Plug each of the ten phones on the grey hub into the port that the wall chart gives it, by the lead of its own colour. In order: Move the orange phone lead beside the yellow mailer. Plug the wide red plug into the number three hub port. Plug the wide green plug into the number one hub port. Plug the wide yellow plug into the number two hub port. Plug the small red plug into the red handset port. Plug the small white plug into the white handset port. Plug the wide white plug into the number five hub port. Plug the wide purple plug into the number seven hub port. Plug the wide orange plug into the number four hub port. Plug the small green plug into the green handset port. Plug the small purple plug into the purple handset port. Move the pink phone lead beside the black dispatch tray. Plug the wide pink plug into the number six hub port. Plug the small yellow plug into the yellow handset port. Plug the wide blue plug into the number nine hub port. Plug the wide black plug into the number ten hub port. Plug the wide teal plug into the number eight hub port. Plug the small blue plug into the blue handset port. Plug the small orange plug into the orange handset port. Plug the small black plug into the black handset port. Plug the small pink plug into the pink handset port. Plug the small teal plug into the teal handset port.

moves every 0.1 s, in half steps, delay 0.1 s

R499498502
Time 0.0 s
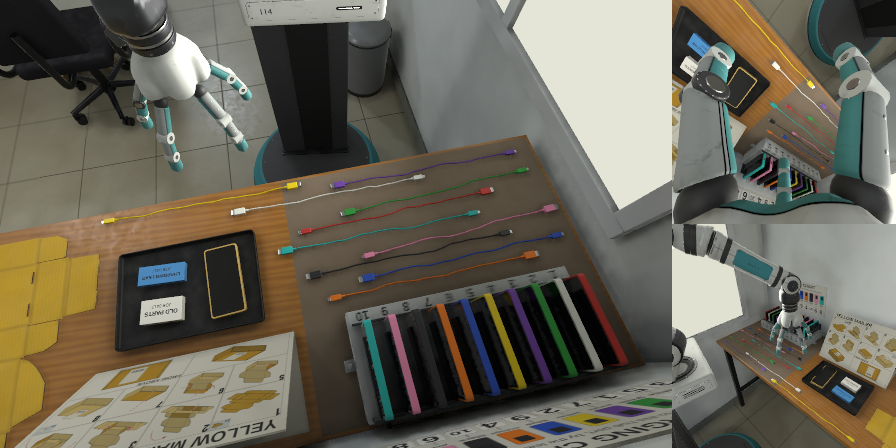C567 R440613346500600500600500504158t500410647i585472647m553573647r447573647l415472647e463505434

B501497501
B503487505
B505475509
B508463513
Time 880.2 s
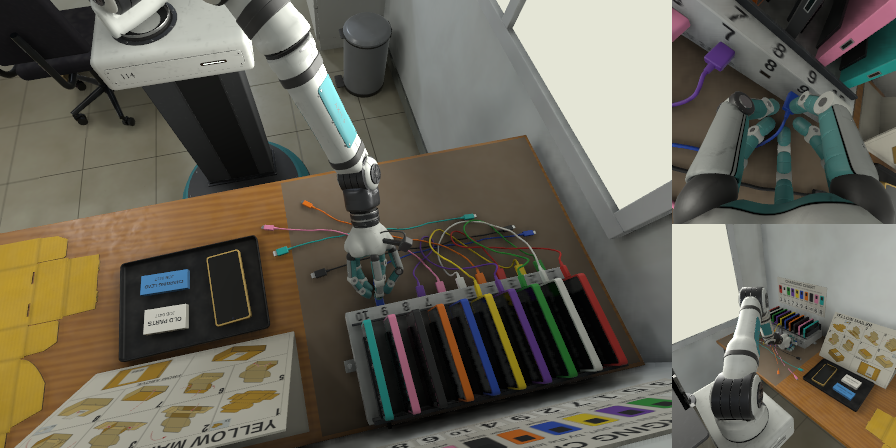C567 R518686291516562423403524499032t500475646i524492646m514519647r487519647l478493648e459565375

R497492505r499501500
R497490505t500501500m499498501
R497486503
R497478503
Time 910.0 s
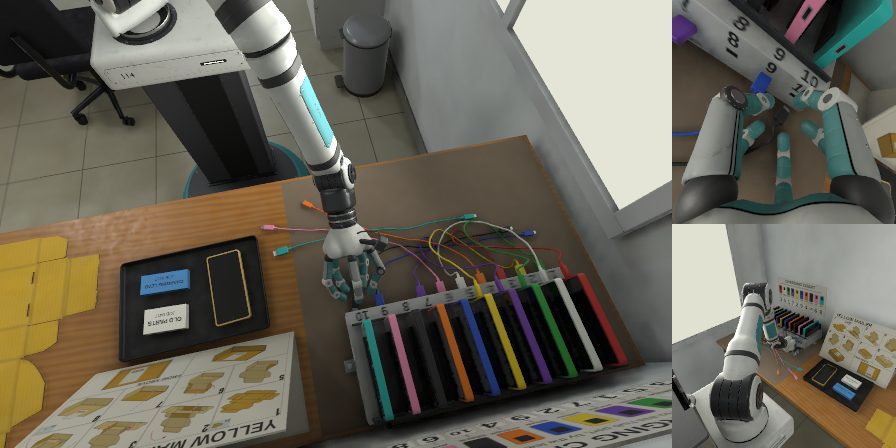C567 R507685289518559421403525497047t500468647i530490647m518526646r481525647l466491648e454561372

R498494500502504501500t500504500i497501500m499497500r503497500l507501499
R498488500509508502500t500507500i493502500m496495500r505494500l510501499
R498482500511510501500t500510500i490503500m495492500r507492500l513502499
R498480500513512501500t500511500i489504500m493491500r507490499l513503499
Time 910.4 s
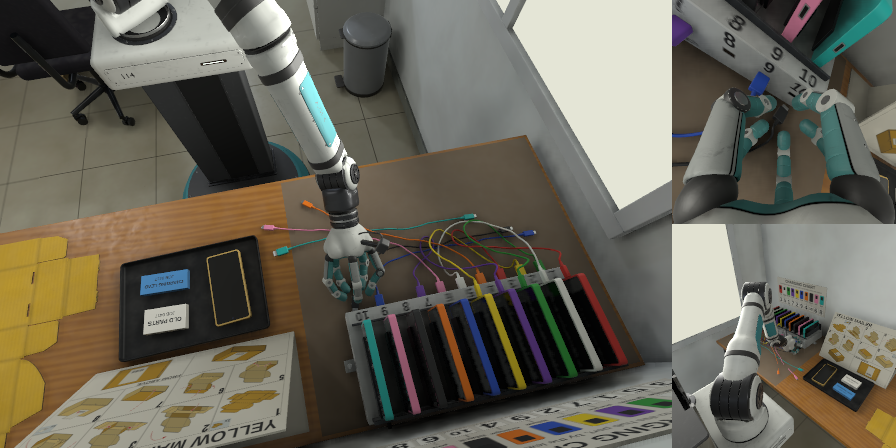C567 R507684289514562423403524502039t500473647i526491647m516523647r484522647l474492647e454560373

R501482498511510501500t500511500i489504500m493490500r507490500l512503500
R500486492t500511500i488504500m493490500r507490500l511503500
R497492486t500504498i494502497m497495497r504495497l506502497
R496496484t500514493i481506488m489484489r512484488l519506488
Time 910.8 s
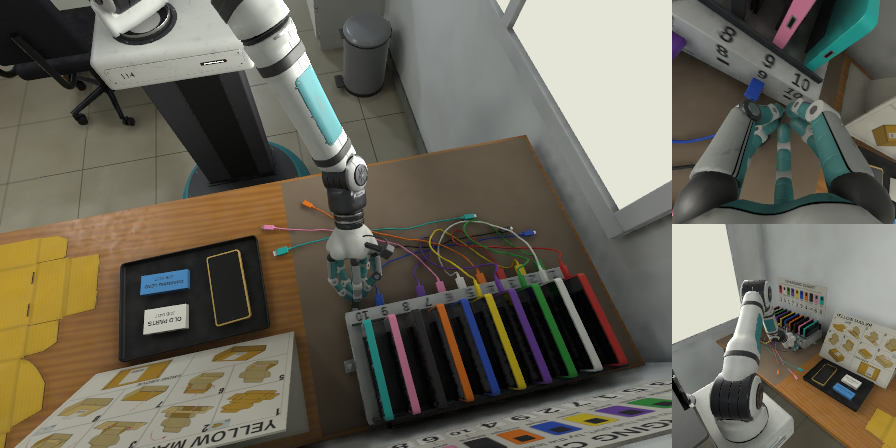C567 R507681288509566426403523508013t500486647i514496647m509512647r492511648l487496647e453558373

R498500490t500502500i497501500m499498500r501498500l503501500
Rt500499500i500500501m500500501r500499500l500500501
Rt500500499i498500500m499499500r501498500l502501500
Rt500501500i499500500m499500500r500499500l501501500
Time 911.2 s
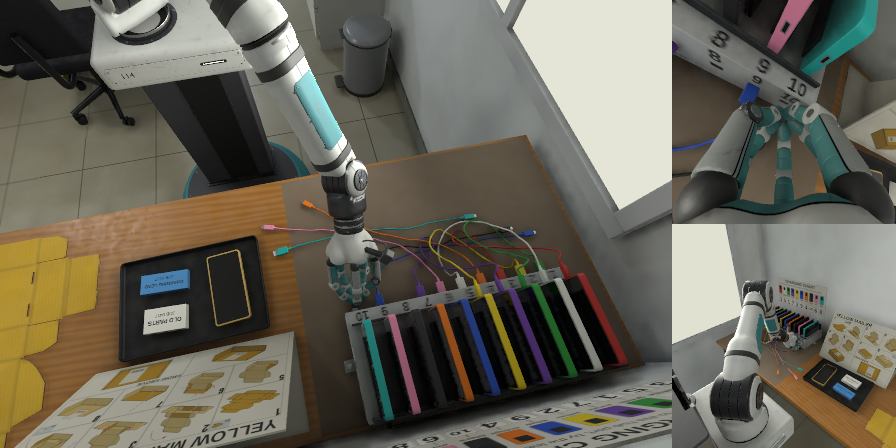C567 R507681286509566426403523508008t500487646i511496646m508510646r494509646l489496646e453559372

Rt500501500i499501499l501501499
Rt500502499i496502498m498497498r502497498l504502498
Rt500503498i495502497m497496497r503495497l506502497
Rm497496498
Ri496501498
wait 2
R499512494l504502498
R499524488
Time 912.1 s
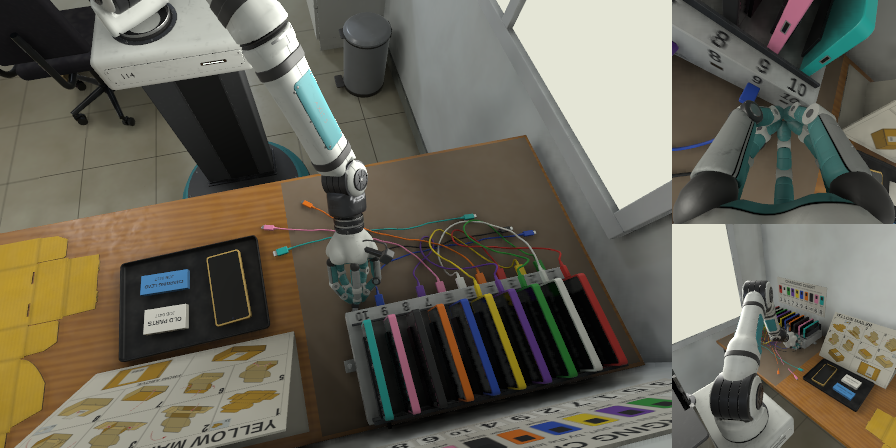C567 R507682286509566426403523508007t500488646i510497646m507510646r494509646l490497646e453560372

R498524492
R498518499
R496512501
R497510503
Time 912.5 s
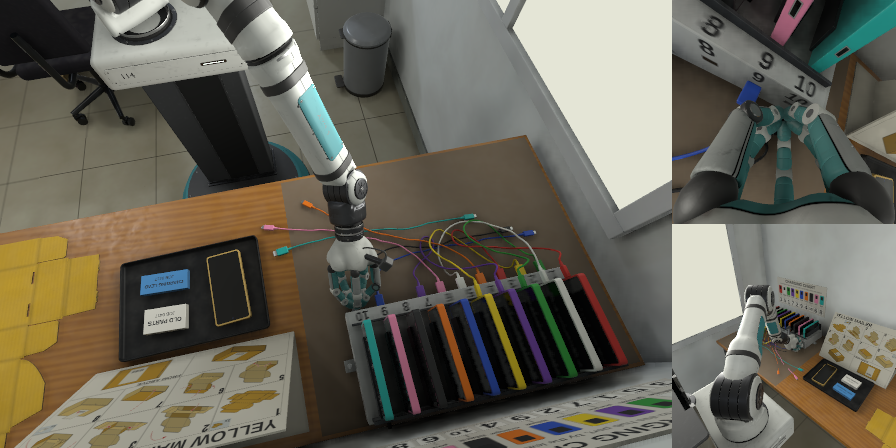C567 R507687284509566426403523508007t500488646i510497646m507510646r494509646l490497646e454563370

R497506503
Rr502497498l503502498
R498504500
Rl502502498
hold
Rt500502499m498497498r500497499
R497502503
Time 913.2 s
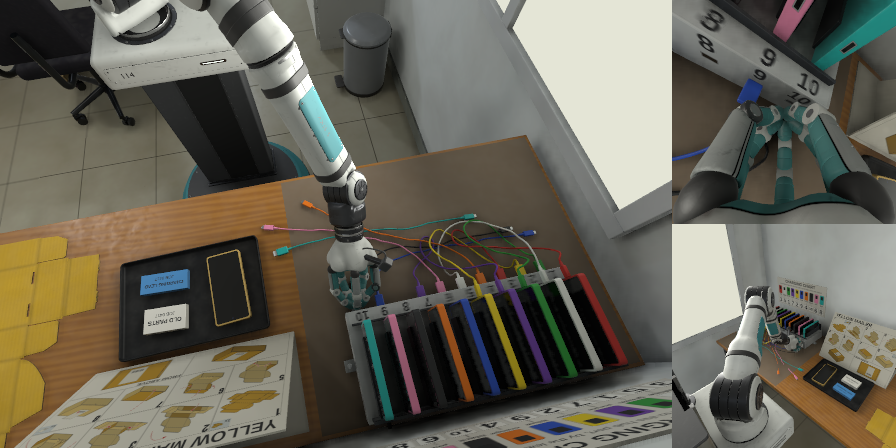C567 R507688284509566426403523508007t500488646i510496646m508509646r496508645l492496645e454564370

R494500510502506500500l501503499
R491500521502512500500
R486500528500522500500
R483500531500530500500
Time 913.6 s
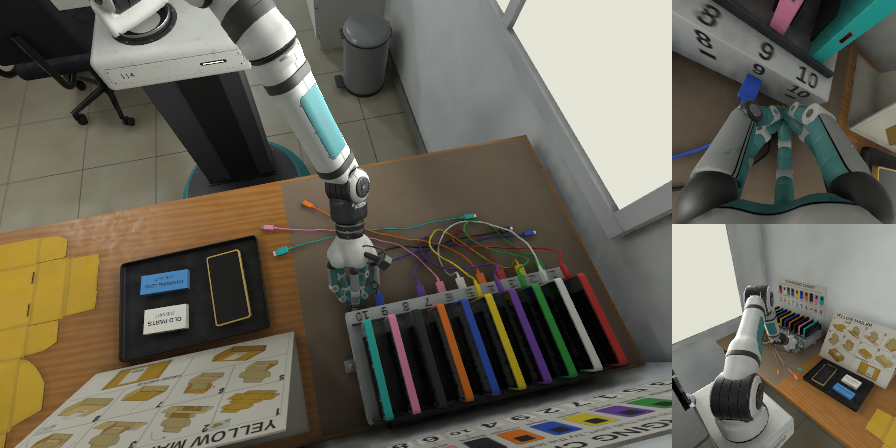C567 R506688287503567426404524517007t500488646i510496646m508509646r495508646l491496645e456564372

R479500530500536500500t500502499r501497498
R474498529500538500500
R469498526500538500500t500508496i488504493m493490493r507490493l511505493
R466498523500536500500t500514491i480507486m488483486r512483486l519507486
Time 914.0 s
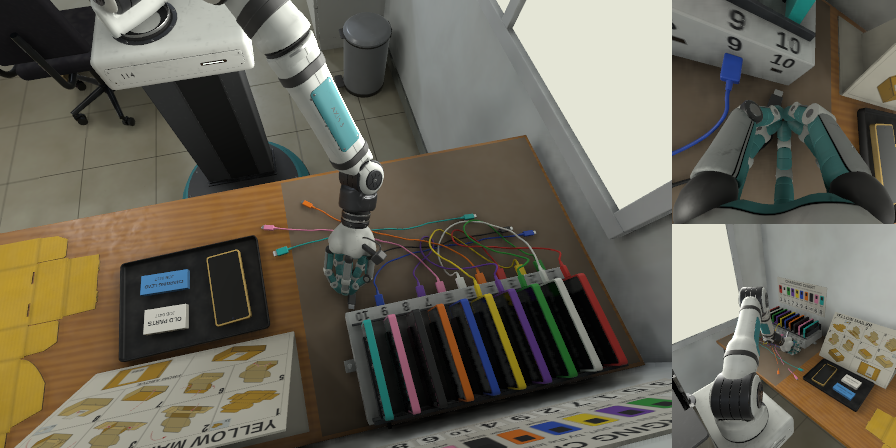C567 R501688293485567427411524539007t500488646i510496646m508509646r494509646l490497646e458565375

R469498518500536502500t500516490i478508484m486481484r513481484l522508484
R471498515500538502500l520508485
R474498513500536500500i480507485
R482496509500530500500l520507485
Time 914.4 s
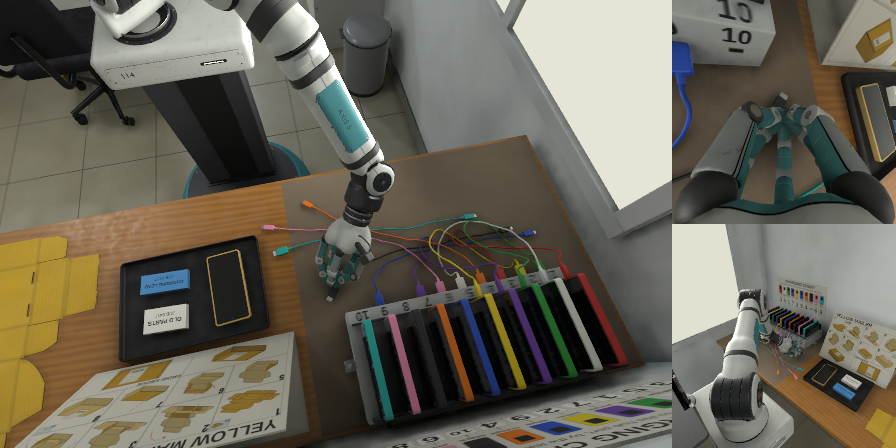C567 R494688297464567435427524564003t500490645i507498645m506508645r496507645l493497644e461569375

R489498505500518502500
hold
R498496500498502500500
hold
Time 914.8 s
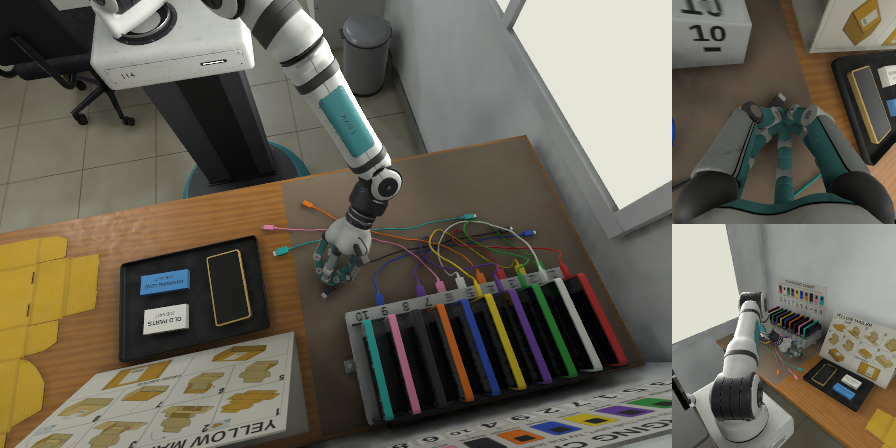C567 R492688297458567438433523570003t500490645i507498645m506508645r496507645l493497644e461571375

R498498500
hold
hold
hold
R498484500t500511493i484505488m489485487r509485488l517506488
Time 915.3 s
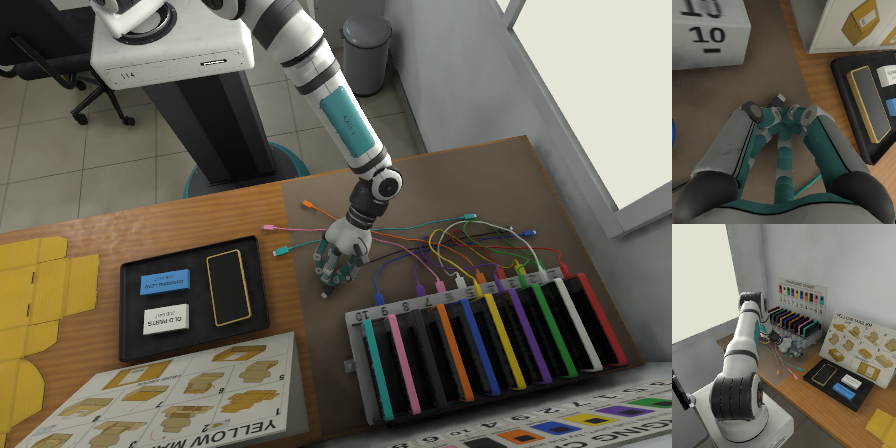C567 R492688297458566438433523570003t500490645i507498645m506508645r496507645l493497644e461571375

R498468500t500499498i498501496m497497495r501498496l502501496
R497462503t500485501i515495501m507511500r490512501l485496501
R497462503t500482502i521494502m511516502r487517502l479494502
R498464500t500484502
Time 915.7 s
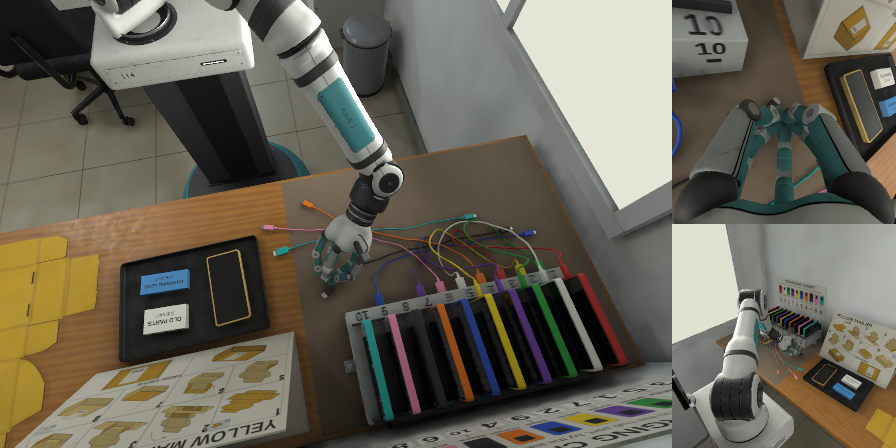C567 R492683297458566438433523570009t500486644i510496644m508510644r494509644l490496644e460567376

R498466500
R498478500i505498501
hold
R499498502r499501500
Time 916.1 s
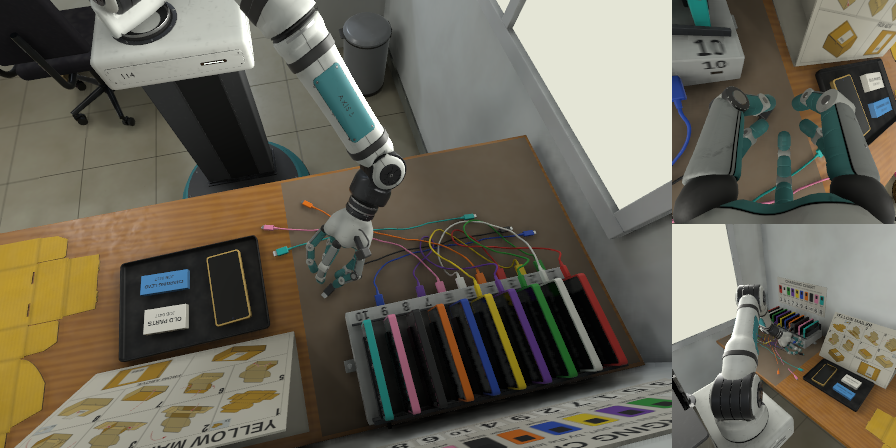C567 R492677297458566438433523570043t500470646i528491646m517524647r483524646l472491646e459563377

hold
hold
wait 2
R500498502 B500498500
R505498505 B501496500
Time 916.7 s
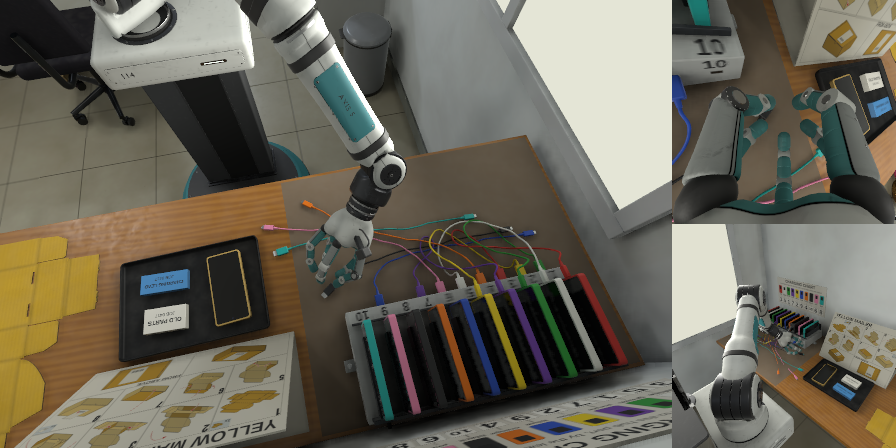C567 R492677297458566438433523570044t500470646i528491647m518524647r482525647l471491647e459563377

R508496506 B501495500
R510496508 B501493500
R515498509 B502491500
R517498510 B503490500
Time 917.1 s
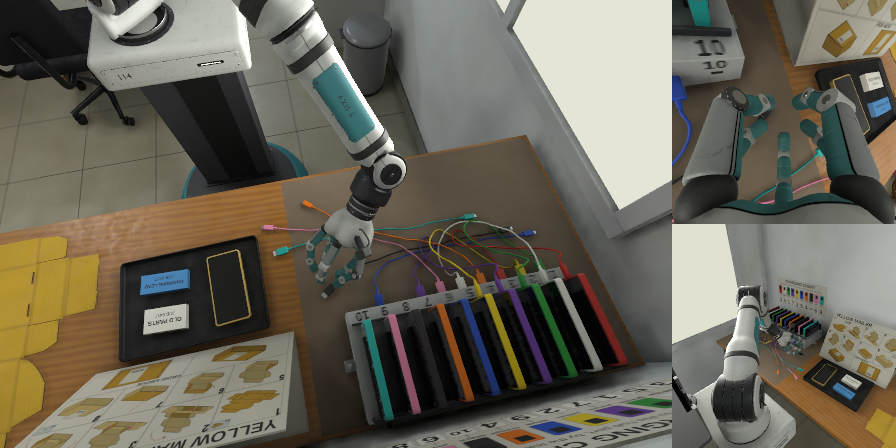C567 R493677297458566438433523570044t500470646i528491647m518524647r482525647l471491647e458564377

R519498510 B503489500
R521498511 B503487500
R522498513 B503486500
R524496515 B503485500
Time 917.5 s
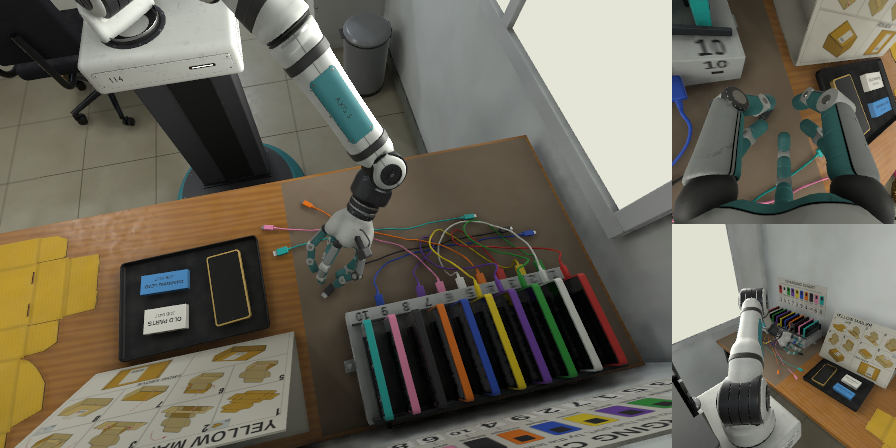C567 R493677297458566438433523570044t500470646i528491647m518524647r482525647l471491647e455566376

R526498514 B503485500
R528498514 B503485500
R528498514 B503484499
R527498516 B503484499
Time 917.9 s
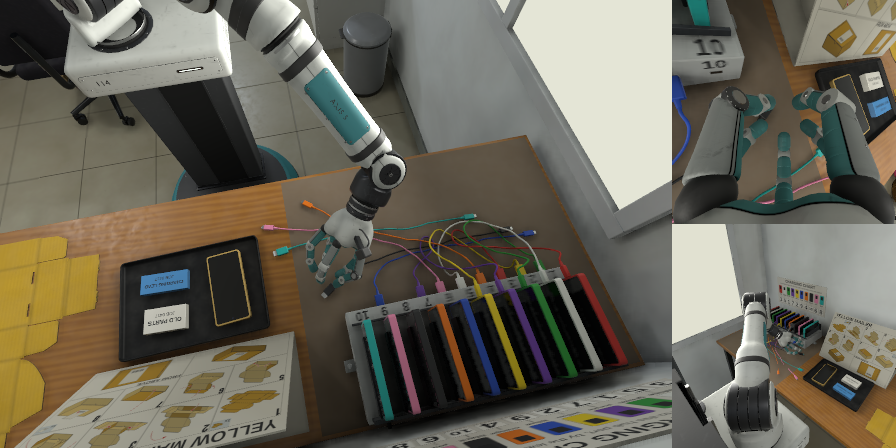C567 R493677297458566438433523570044t500470646i528491647m518524647r482525647l471491647e451569375

R524496515 B504485500
R526496512 B504485500
R526498512 B503485500
R522498513 B503486500
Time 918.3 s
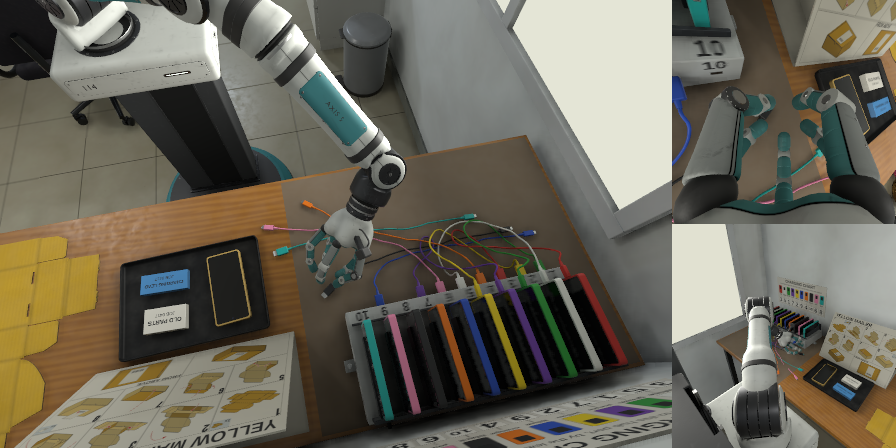C567 R492677297458566438433523571044t500470646i528491647m518524647r482525647l471491647e446573374

R520496514 B503488500
R517498510 B502489500
R516498508 B502490500
R513498509 B502492500
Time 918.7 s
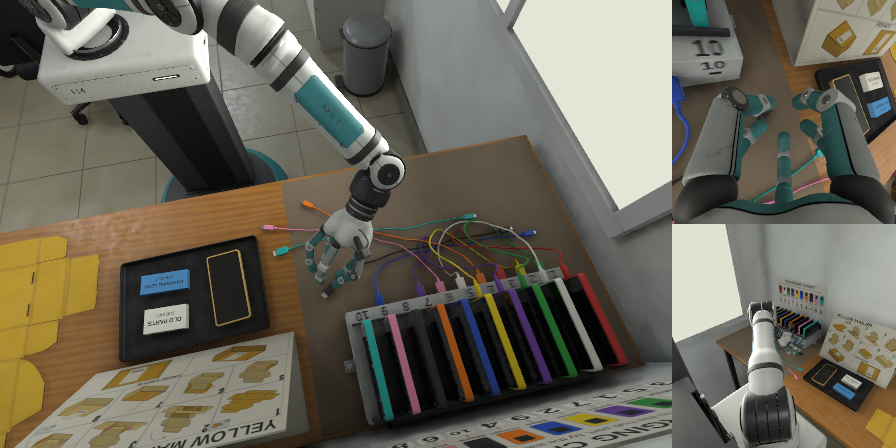C567 R492677297458566438433523571044t500470646i528491647m518524647r482525647l471491647e444576373

R510498508 B501493500
R507498504 B501495500
R503496503 B501497500
hold
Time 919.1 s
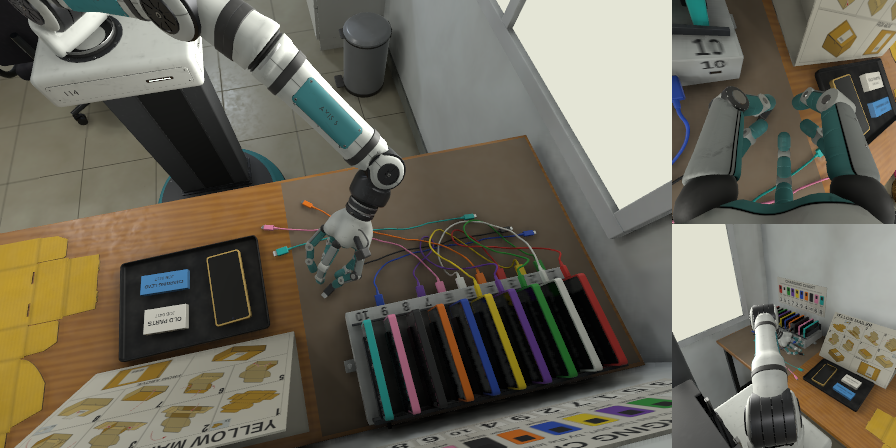C567 R492677297458566438433523570044t500470646i528491647m518524647r482525647l471491647e442578373

hold
hold
R500496500514504490500t500497500i503499500m502503500r498502500l497499500
R503494497531510482500t500493500i507498500m504506500r496505500l494498500
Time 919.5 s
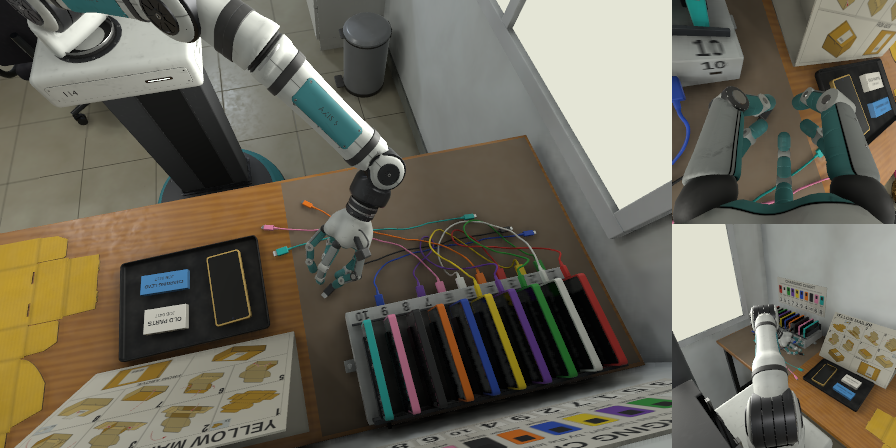C567 R492677297458566438433523570044t500470646i528491647m518524647r482525647l471491647e442578373

R502492493537512476500t500490500i510497500m506508500r494508500l491497500
R502496493541512473500t500489500i511497500m507509500r493509500l489496500
R505496495542510469500t500491500i509497500m505508500r495508500l491497500
R505500495541510467500t500495500
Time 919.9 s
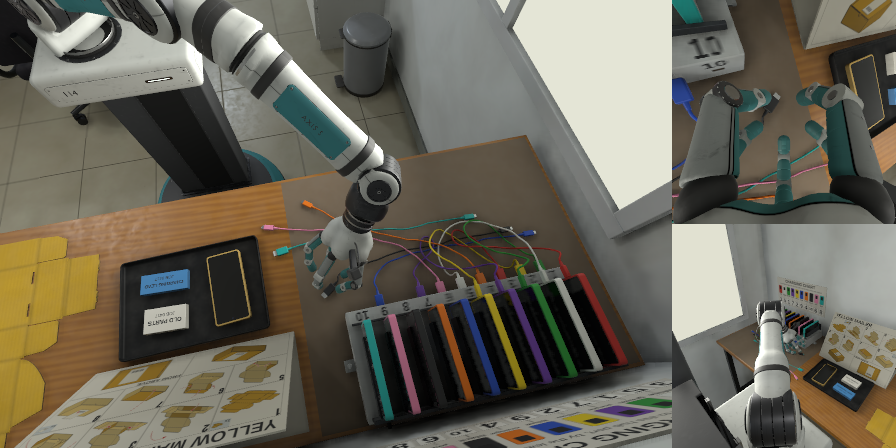C567 R494677296466586461442514580062t500460646i537488647m523531647r477531647l463488647e437574367

R503502495541510465500
R501504494540508463500r499501500
R499504496536508462500
R499506496532510463500
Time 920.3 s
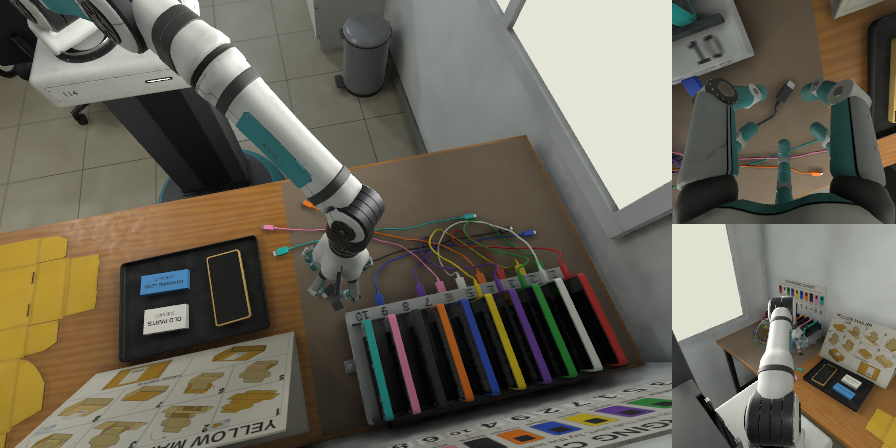C567 R496679296491599494450501587073t500456646i542486647m526536647r474536647l458486647e429570357

R500504498522508474500
R500502498513504485500
R500502502
hold
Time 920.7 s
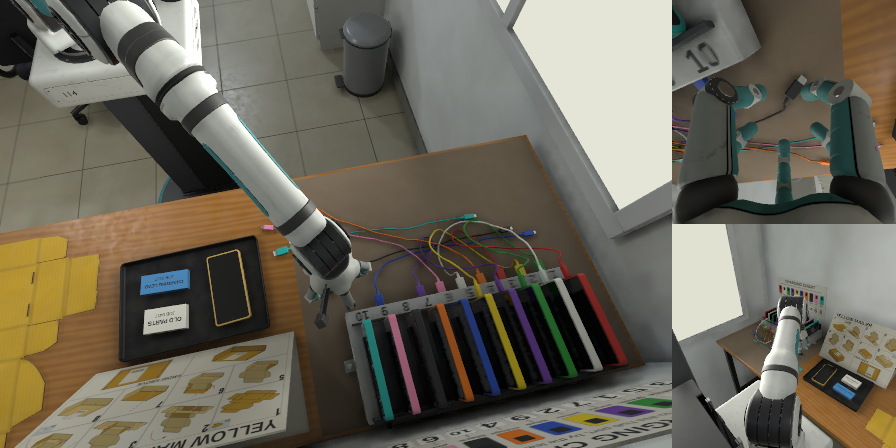C567 R497680295508599508454496589073t500456646i542486647m526537647r474536647l458486647e425571353

hold
hold
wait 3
R496510501
R496522501500500498500
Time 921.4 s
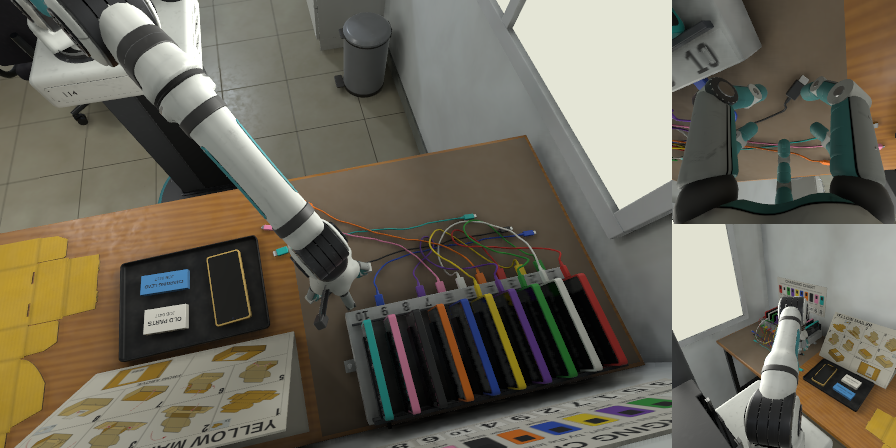C567 R497680295508599508454496589073t500456646i542486647m526537647r474536647l458486647e425571353

R499524502
R499518502
R499518502
R498520500
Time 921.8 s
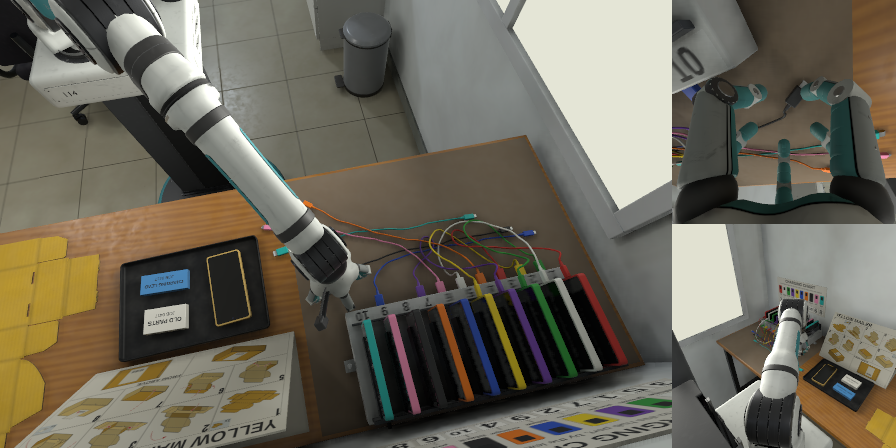C567 R497685296509599508454497589073t500456646i542486647m526537647r474536647l458486647e426574352

R496520501
R496516501
R497512503
hold
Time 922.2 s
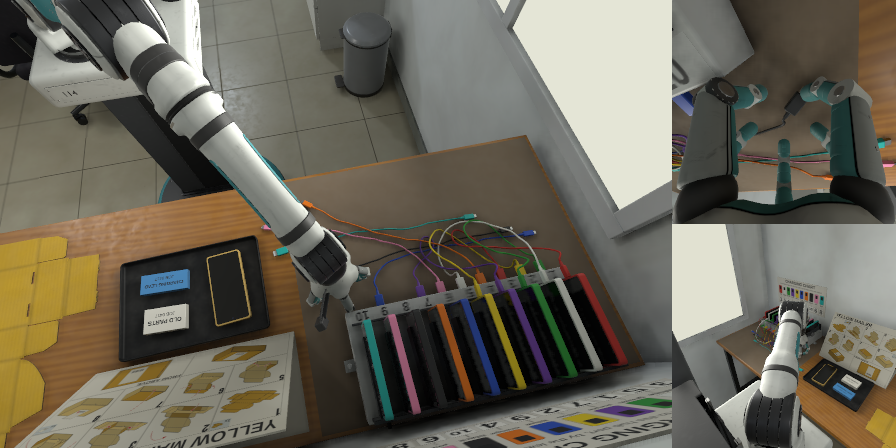C567 R497688295509599507454498589073t500456646i542487646m526537647r474536647l458486647e427576352

R499510502t500499500
hold
Rt500501500m499497499r501499500l502501500
R499510504504500501500t500505500i497500501m497495499r503496500l505502500
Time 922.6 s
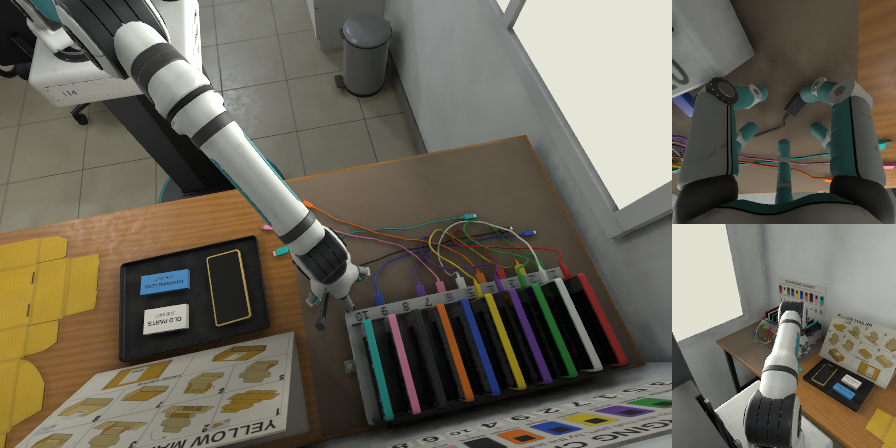C567 R497689295509599506454499589073t500456646i542487645m526537647r474536647l458486647e427576352

R499510504503500503500m497495500
R497512505501500504500t500505500i497500501r503496500l505501500
R498510507500500502500t500505500i497500501m498496500r503496500l505501500
R500510508500500502500t500505500i497500501m497496500r503496500l505501500
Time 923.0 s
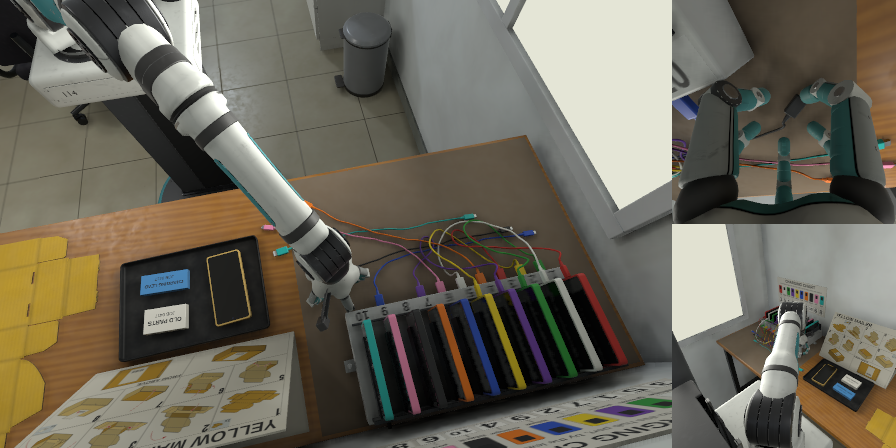C567 R497689295506600505454498589062t500462646i540488645m523532647r477532647l463488647e427577352

R500510508499500502500t500505500m497496500r503496500l505502500
R499512506499500502500t500505500m497496500r503496500l505502500
R499512506499500502500t500505500m497496500r503496500l505502500
R498512507499500502500t500505500i497500501m497496500r503496500l505502500
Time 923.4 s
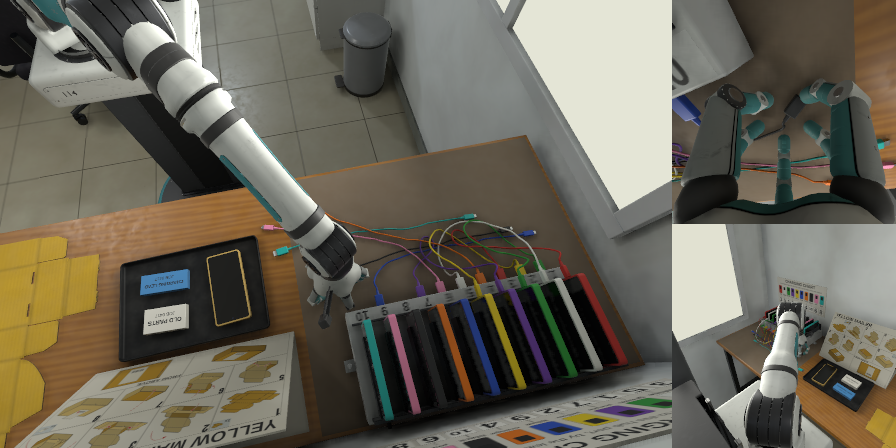C567 R497689295503600502455500589051t500468646i540488645m520527647r480528647l468490647e429577353

Rt500505500m497496500r503496500l505502500
R499512506500500502500t500505500i502498501m497496500r503496500l505502500
R499512506499500502500t500504500m497496500r503496500l505502500
R498512509499498502500t500505500m497496500r503496500l505501500
